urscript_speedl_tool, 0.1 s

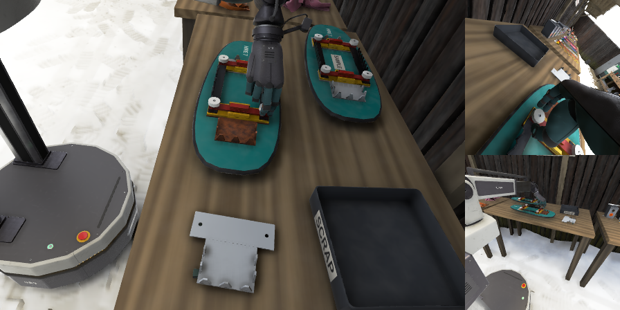R 121 413 546, 1 100 1, 1 1 -100, 32, tips 15 24 122, 23 71 123, 6 71 122, -8 31 78, -18 32 70. Base. Camera 1338, 8 73 68, 99 -10 0

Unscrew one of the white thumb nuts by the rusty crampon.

speedl(in_tool([-0.002, -0.002, 0.011, 0.03, -0.02, 2.16]), a=5)
rq_move(168)
set_thumb([0.000, 0.000, 0.000])
set_index([0.000, 0.000, 0.000])
set_middle([0.000, 0.000, 0.000])
set_ring([0.000, 0.000, 0.000])
set_little([0.000, 0.000, 0.000])
set_base([0.000, 0.000, 0.00])
